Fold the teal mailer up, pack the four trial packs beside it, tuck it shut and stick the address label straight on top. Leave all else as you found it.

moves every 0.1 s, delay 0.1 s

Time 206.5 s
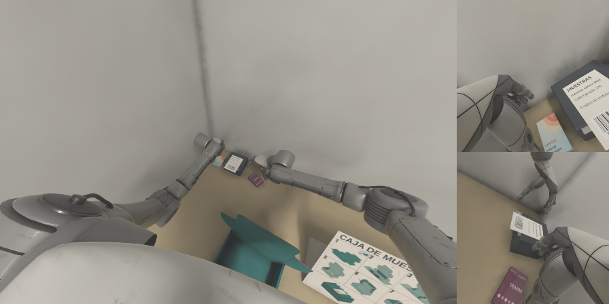C550 R542688367500600500435500576104t509491633i525611635m506612635r489612631e606603282 L486689403500600501460501409104t509509633i525389635m507389635r489388631e443636299

R500511499
L500498498500500500500
hold
hold
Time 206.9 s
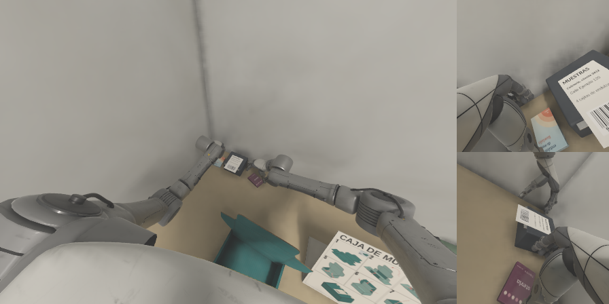C550 R542691367500600500435500576104t509491633i525611635m506612635r489612631e605604282 L486691403500600500460500408104t509509633i525389635m507389635r489388631e443636299

hold
R500499499
R500499499
R500499499 L500498500
hold
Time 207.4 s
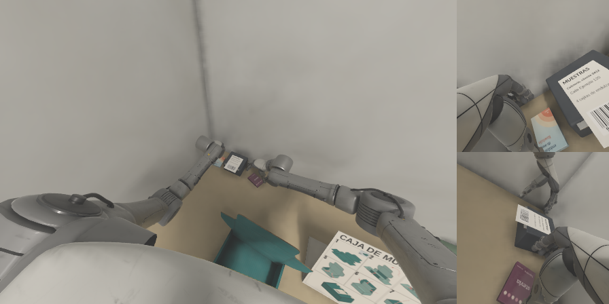C550 R542691367500600500435500576104t509491633i525611635m506612635r489612631e605604282 L486691403500600500460500408104t509509633i525389635m507389635r489388631e443636299

L500498499
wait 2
R500517498500501500500 L501517499500502500500
R501533497500502500500 L501534498500503500500
R501534497 L501534498
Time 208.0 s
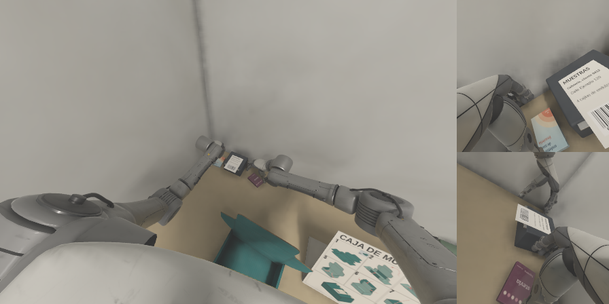C550 R542696367500600500436500577104t509491633i525611635m506612635r489612631e601608282 L487696404500600500458500409104t509509633i525389635m507389635r489388631e444636300

R500523499 L500523499
R500512498 L500511499
L500503498
hold
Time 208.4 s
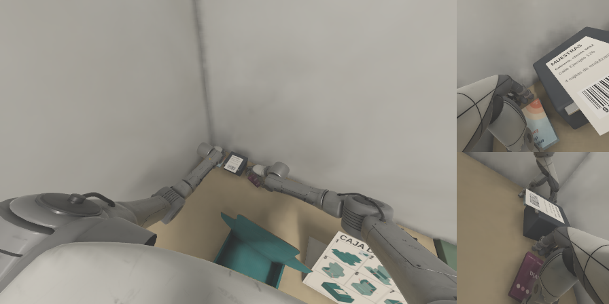C550 R542705366500600500437500577104t509491633i525611635m506612635r489612631e597611281 L487704403500600499457500409104t509509633i525389635m507389635r489388631e446636300

Rt500503500i500497500m500497500r500499500 Lt500497500i500503500m500502500r500502500
Rt501506500i500494500m500494500r500495500 Lt501494500i500506500m500506500r500506500
Rt501509500i500491500m500491500r500492500 Lt501491500i500509500m500509500r500509500
Rt502509500i500491500m500490500r500490500 Lt502490500i500510500m500511500r500510500
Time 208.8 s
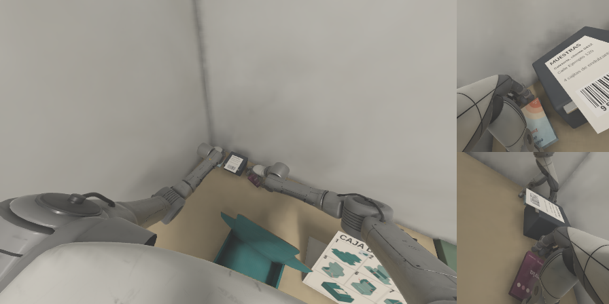C550 R542705367500600500437500577095t510496634i525606635m506607635r489608631e597611281 L487704403500600500458500409095t510504634i525394635m507393635r489392631e446636300

Rt502510500i500490500m500489500r500489500 Lt502490500i500510500m500511500r500510500
Rt501506500i500495500m500495500r500490500 Lt501494500i500506500m500505500r500505500
Ri500499500m500500501r500495500 Li500501500m499500500r500501500
Rt500509501i499498501m500500501r499500500 Lt501490501i500503501m499500500r500501500
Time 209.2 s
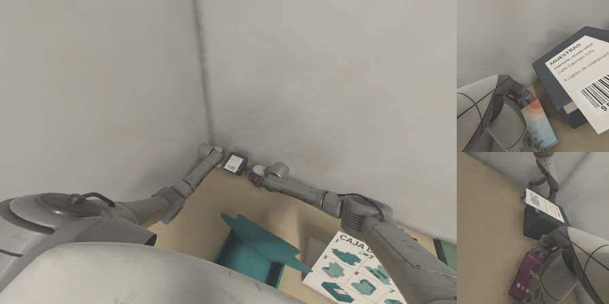C550 R542705367500600500437500577082t511501633i525598635m506599635r489598631e597611281 L487704403500600500458500409081t511498633i525401635m507401635r489401631e446636300

Rt501514501i499495501m500498500r500499500 Lt501485501i500506501m500502500
Rt501515501r500499500 Lt501486501m500504500
R500498499t500513500i500493500m500496499 L500497499t500487500i499508500
R500490499t500512500 L500489499t500487500r500503500
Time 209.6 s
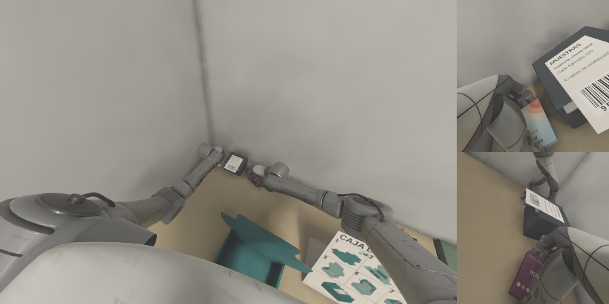C550 R542705367500600500437500577081t511503634i525599636m506600635r488600631e597611281 L487704403500600500458500409080t511496634i525400635m507400635r489400631e446636300

R500478498t500512500m500496500 L500478499t500487500
R500463498t500513500 L500462499t500487500
R500451498t500513500 L501449499t500487500i500507501
R500445498t500513501e525473506 L501443499t500487500
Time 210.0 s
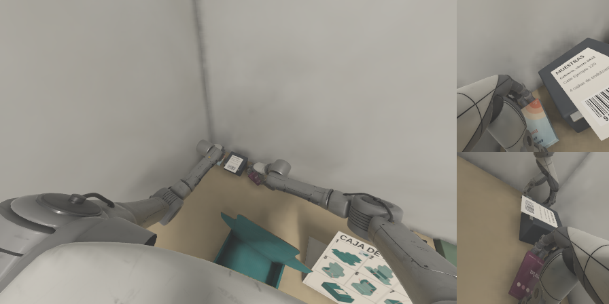C550 R542694367500600501437500578080t511503634i525599635m506600635r488600631e605606280 L487693403500600500458500409080t511497634i525401635m506400635r489401631e443636299

R500444498500500500500t500512501e523471507 L500446499t500487500
R499445498502500499500t500512501e520474505 L500466499t500487500
R499445498503500498500t500513500 Lt500487500
R499445497504500497500t500513500 L500498499t500487500
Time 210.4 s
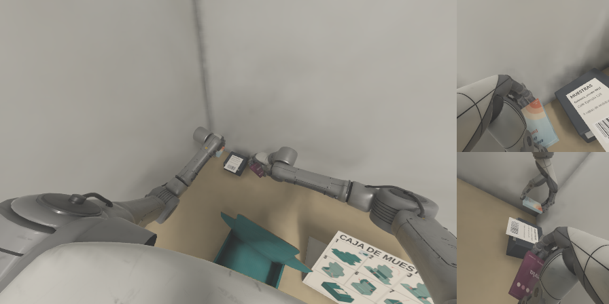C550 R542670366502600503437498578080t511503634i525599635m506600635r488600631e615596281 L487676403500600500458500409080t511497634i525401636m506400635r489401631e441635301

R499445498504500497500t499513500 L500498499t500487500
R499445498504500497500t499512500 Lt499487500
R499444497504499497500t499512500 Lt499487500
R499445497504499497500t499513500e510469508 Lt499487500
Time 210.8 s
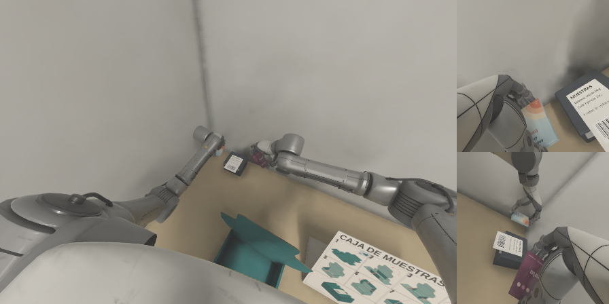C550 R542644366506599511437495577080t511503634i525599635m506600635r488600631e620586282 L487676403500600500458500409080t511497634i525401636m506400635r489401631e440635301

R499446497504500497500t499513500e509467508 Lt499487500
R499445498504500497500t499513500 Lt499487500
R499448498504500498500t499512500 Lt499487500m501504500
R499467498t499512500 L500499499t499487500
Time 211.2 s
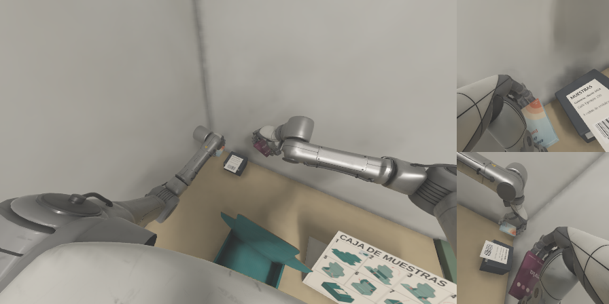C550 R542624366510598517437493577080t511503634i525599635m506600635r488600631e624573285 L487675403500600500458500409080t511497634i525401636m506400635r489401631e440635301

R500488498500500499500t499513500 Lt499487500
R500498499t499513500 Lt499487500
Rt499513500 Lt499487500
Rt499512500r501497500 Lt499487500
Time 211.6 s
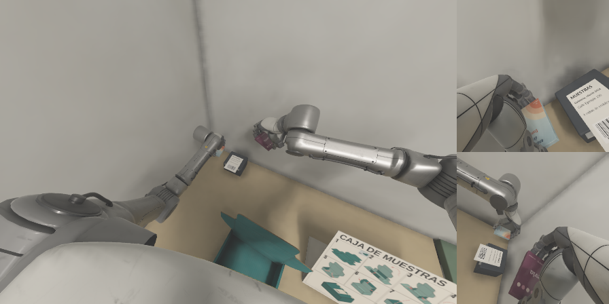C550 R542619366511598518436493577080t511503634i525599635m506600635r488600631e624571285 L487676403500600500458500409080t511497634i525401636m507400635r489400631e441635301

Rt498512500 Lt499487500 B495500499
Rt498513500 Lt499487500 B485499496
Rt498513500 Lt499487500 B473499493
Rt498513500 Lt499487500 B463499491
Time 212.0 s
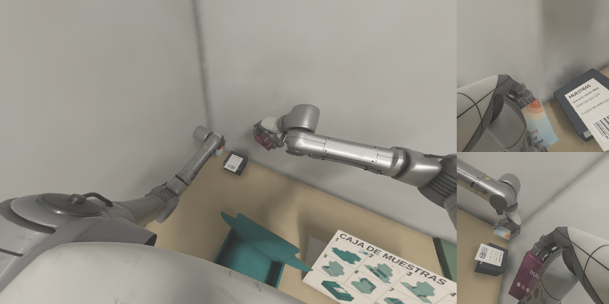C550 R541619365511598517436494577080t511503634i525599635m506600635r489600631e623570281 L486676402500600499458499409080t511497634i525401636m507400635r489400631e440635297

Rt498513500 Lt499487500 B454498489
Rt498513500 Lt499487500 B447498487
Rt498513500 Lt499487500 B440498486
Rt498513500 Lt499487500 B435498485
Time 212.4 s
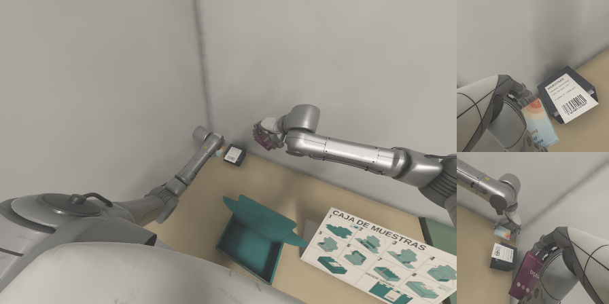C550 R541618365511598518436493577080t511503634i525599635m506600635r489600631e623571281 L486675403500600500458500409080t511497634i525401636m507400635r489400631e440635298

Rt498513500 Lt499487500r500503501 B432498484
Rt498513500 Lt499487500 B432498483
Rt498513500 Lt499487500 B433498483
Rt498513500 Lt499487500r500502500 B435498484
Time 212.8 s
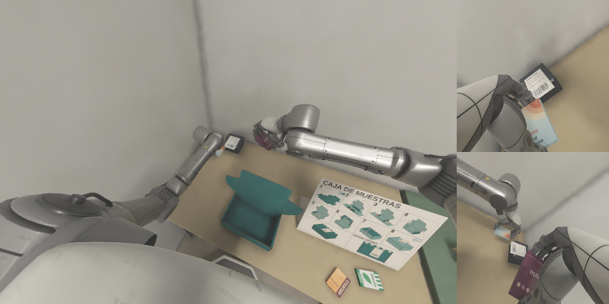C550 R542618366511598518436493577080t511503634i525599635m506600635r489600631e624571282 L487675403500600500458500409080t511497634i525401636m507400635r489401632e440635298

Rt498513500 Lt499487500r500501500 B440498485
Rt498513500 Lt499487500 B447498487
Rt498513500r500497501 Lt499487500 B454498489
Rt498513500 Lt499487500m499504500r500502500 B463498491
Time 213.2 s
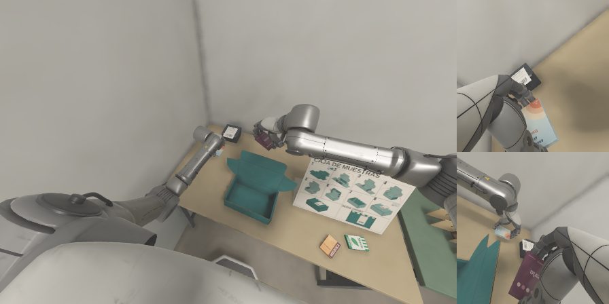C550 R542619366511598518436493577080t511503634i525599635m506600635r489600631e624571284 L487675404500600500458500409080t511497634i525401636m507400635r489400631e441635301

Rt498513500r500498500 Lt499487500 B474499494
Rt498513500r500499500 Lt499487500 B485499496
Rt498513500 Lt499487500
Rt498513500r500498500 Lt499487500
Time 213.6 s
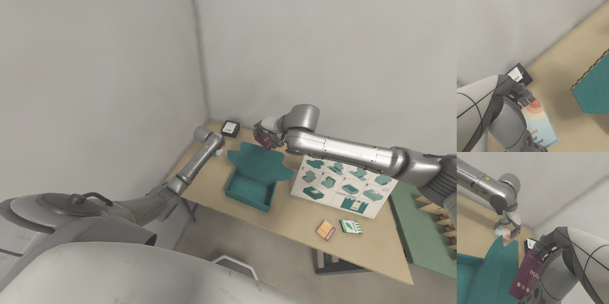C550 R542619367511598518436493577080t511503634i525599635m506600635r489600631e625571287 L487675404500600500458500409080t511497634i525401636m507400635r489400631e441635303

R500500500t498512500i500494501 Lt499487500m500504500
Rt498512500 Lt499487500
Rt498513500 Lt499487500
Rt498513500 Lt499487500
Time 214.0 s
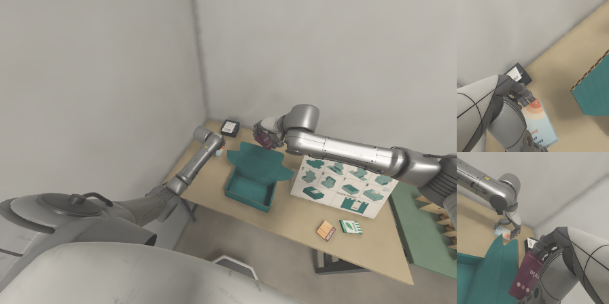C550 R542619366511598517436493577080t511503634i525599636m506600635r489600631e624571285 L487676403500600500458500409080t511497634i525401636m507400635r489400631e440635300

Rt498512500 Lt498487500
Rt498512500 Lt498487500
Rt498512500 Lt498487500
Rt498512500 Lt498487500
